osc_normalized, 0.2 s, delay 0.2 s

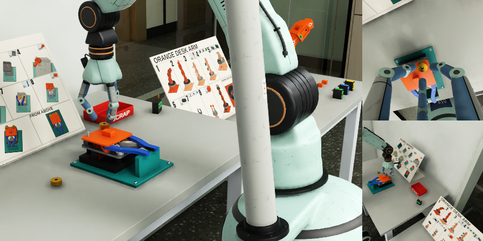R 444 -13 959, 0 -1 -100, -77 -64 0, 34, tips 0 -25 147, 22 13 147, -22 12 146. Base. Camera -450 970 1443, 52 -78 -35, -83 -56 1

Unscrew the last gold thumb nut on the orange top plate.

[0.008, -0.001, -0.077, 0.000, 0.000, 0.000, 0.51, 0.000, 0.000, 0.000, 0.000, 0.000, 0.000, 0.000, 0.000, 0.000, 0.000, 0.000, 0.000]
